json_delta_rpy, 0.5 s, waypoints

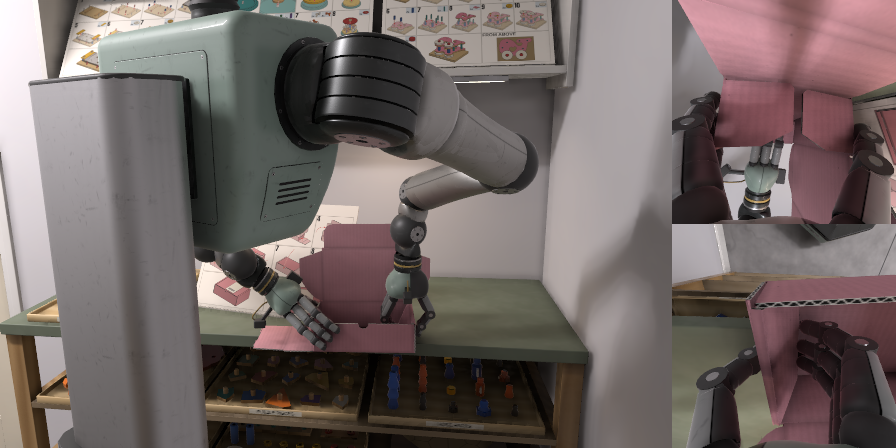R 537 0 25, 7 5 -100, -60 80 0, 28, tips 0 -24 144, 23 26 146, 0 21 146, -23 21 146. L 429 148 41, 54 -55 -64, 71 71 -1, 126, tips 0 85 139, 23 -73 147, 0 -76 145, -23 -74 146. Base. Camera -431 -592 508, 76 62 -21, 63 -78 -2

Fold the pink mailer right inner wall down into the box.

{"right": {"position": {"x": 0.6, "y": -0.9, "z": 0.0}, "rotation": {"roll": 1.0, "pitch": 0.3, "yaw": 0.2}, "grip": 0.06, "thumb": {"thumb_x": 0.0, "thumb_y": 11.1, "thumb_z": -2.5}, "index": {"index_x": 0.0, "index_y": -5.1, "index_z": -0.4}, "middle": {"middle_x": 0.0, "middle_y": -6.0, "middle_z": -0.9}, "ring": {"ring_x": 0.0, "ring_y": -5.2, "ring_z": -0.9}}, "left": {"position": {"x": 0.0, "y": -1.0, "z": -0.6}, "rotation": {"roll": 0.1, "pitch": 0.0, "yaw": -0.2}, "thumb": {"thumb_x": 0.0, "thumb_y": -3.3, "thumb_z": 1.5}, "index": {"index_x": 0.0, "index_y": -0.4, "index_z": -0.3}, "middle": {"middle_x": 0.0, "middle_y": 2.3, "middle_z": 1.3}, "ring": {"ring_x": 0.0, "ring_y": 0.0, "ring_z": 0.9}}, "base": {"forward": 0.0, "left": 0.1, "turn_left": 0.0}}
